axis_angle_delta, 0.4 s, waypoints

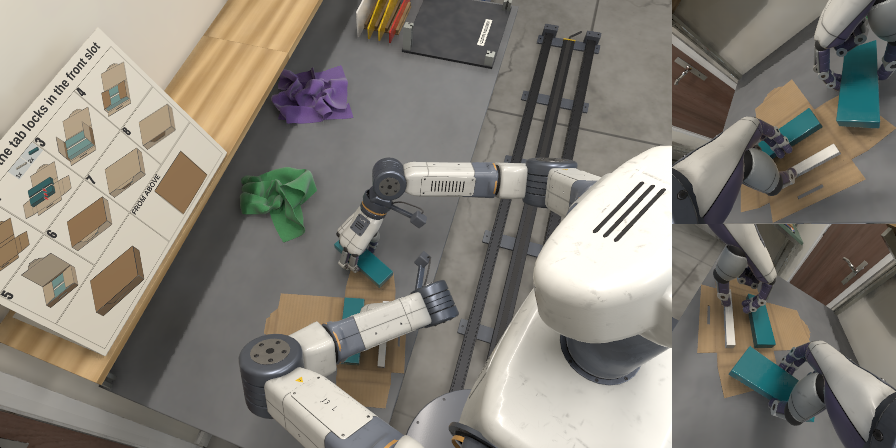R 485 -133 57, 0 0 -100, 15 99 0, 41, tips 15 19 124, 24 76 125, 6 75 125, -10 43 56, -22 42 51. L 356 -19 50, -1 -1 -100, -84 -54 1, 21, tips 15 -28 124, 23 -65 125, 7 -65 125, -10 -40 66, -21 -39 59. Base. Camera 136 263 1132, 37 -35 -86, -79 -61 -9

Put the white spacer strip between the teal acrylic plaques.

right position: -7.1 1.8 -0.1; rotation: 0.00 0.00 -1.00 18.0; gripper: 2.7; thumb: 0.2 2.3 -0.6; index: -0.1 -1.1 -0.2; middle: 0.0 -1.2 -0.4; ring: 0.0 0.0 0.0; little: 0.0 0.0 0.0
left position: 12.6 7.7 1.1; rotation: -0.52 0.85 -0.07 14.7; gripper: 2.2; thumb: 0.0 0.0 0.0; index: 0.0 0.0 0.0; middle: 0.0 -0.1 0.0; little: 0.1 0.0 0.0
base: 0.0 0.0 0.0
